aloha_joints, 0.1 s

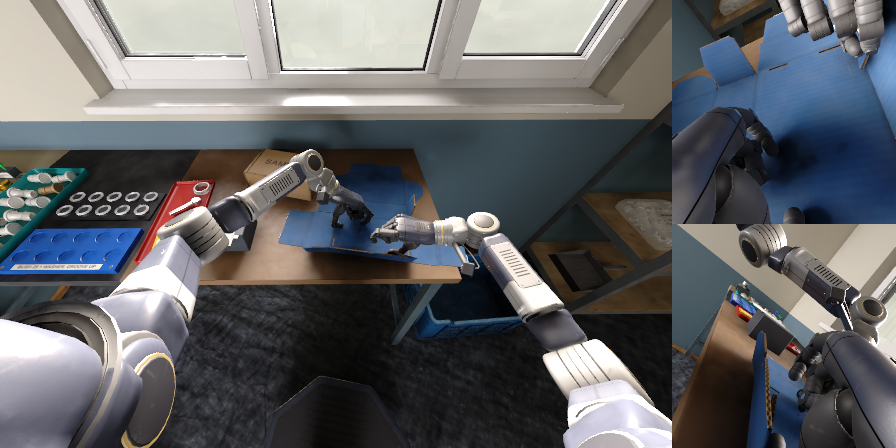R joints 42 48 -71 66 122 -74 -90, 484 -41 43, -4 64 -77, -4 77 64, 33, tips 14 14 109, 16 80 111, 6 44 74, -10 40 67, -21 39 60. L joints 20 66 -73 48 97 -69 -50, 576 47 2, -19 -8 -98, -33 95 -1, 33, tips 16 -14 108, 15 -81 110, 6 -44 74, -10 -40 66, -21 -39 60. Torso joints 498. Base. Head 10 50. Camera 105 13 575, 63 11 -77, 17 -99 0
[0.346, 1.151, -1.266, 0.843, 1.690, -1.196, -0.866, 0.35, 0.016, -0.014, 0.108, 0.015, -0.081, 0.110, 0.006, -0.044, 0.074, -0.010, -0.040, 0.066, -0.021, -0.039, 0.060, 0.725, 0.836, -1.247, 1.151, 2.132, -1.297, -1.567, 0.35, 0.014, 0.014, 0.109, 0.016, 0.080, 0.111, 0.006, 0.044, 0.074, -0.010, 0.040, 0.067, -0.021, 0.039, 0.060, 0.498, 0.000, 0.000, 0.000, 0.173, 0.874]

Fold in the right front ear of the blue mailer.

[0.337, 1.131, -1.272, 0.817, 1.686, -1.186, -0.884, 0.33, 0.017, -0.016, 0.111, 0.014, -0.082, 0.112, 0.006, -0.044, 0.074, -0.010, -0.040, 0.066, -0.021, -0.039, 0.060, 0.703, 0.862, -1.225, 1.115, 2.148, -1.315, -1.567, 0.35, 0.015, 0.013, 0.110, 0.016, 0.080, 0.111, 0.006, 0.044, 0.074, -0.010, 0.040, 0.066, -0.021, 0.039, 0.060, 0.497, 0.000, 0.000, 0.000, 0.171, 0.874]
